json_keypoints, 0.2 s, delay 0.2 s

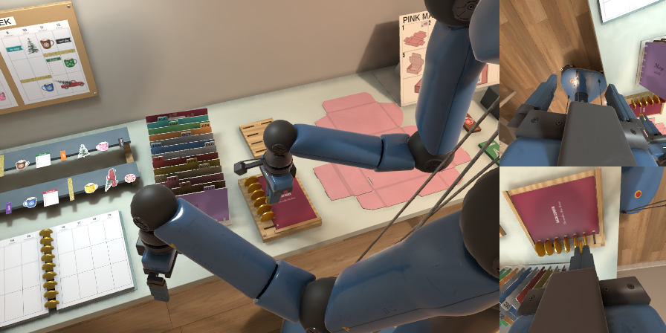R 328 -203 114, 0 -1 -100, -50 87 -1, 4. L 505 93 213, 0 0 -100, 0 -100 0, 94. Base. Camera 304 478 1035, 8 -64 -77, -99 -17 3
{"right": {"points": [327.7, -201.5, 233.6, 333.5, -213.3, 113.7, 321.7, -192.7, 113.5]}, "left": {"points": [505.0, 92.5, 333.4, 505.0, 35.6, 213.4, 505.0, 149.6, 213.4]}, "base": [0.0, 0.0, 0.000]}

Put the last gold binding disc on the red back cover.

{"right": {"points": [323.6, -171.0, 190.6, 328.6, -180.1, 70.7, 318.8, -162.6, 70.6]}, "left": {"points": [505.1, 92.5, 333.3, 505.1, 35.5, 213.3, 505.1, 149.5, 213.3]}, "base": [0.1, 0.0, 0.000]}
